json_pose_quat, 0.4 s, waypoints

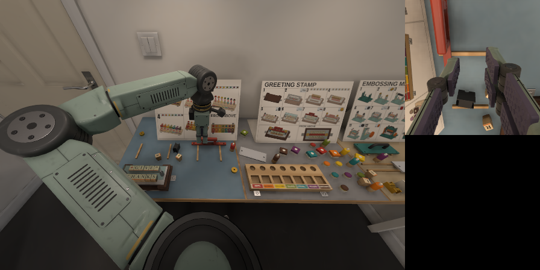R 638 2 118, 0 0 -100, -100 2 0, 30. Base. Head 0 46. Camera 237 0 538, 70 0 -72, 0 -100 0
{"arm": {"position": [0.638, 0.002, 0.118], "rotation": [0.001, 0.702, -0.712, -0.001], "gripper": 0.030}, "base": [0.000, 0.000, 0.000], "head": [-0.001, 0.799]}

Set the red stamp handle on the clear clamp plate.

{"arm": {"position": [0.685, -0.082, 0.121], "rotation": [0.000, 0.702, -0.712, 0.003]}}
